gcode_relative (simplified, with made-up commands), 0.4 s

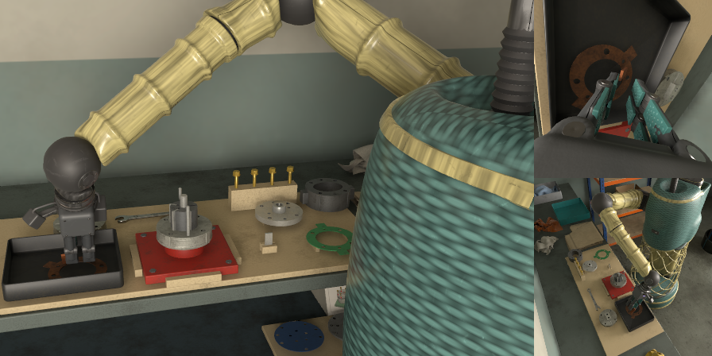R 731 166 58, 42 -21 -88, 78 -41 47, 25. Base. Camera -247 658 642, 66 -65 -38, -69 -72 3

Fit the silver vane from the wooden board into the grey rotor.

G91 G1 X-1.8 Y-3.0 Z51.7
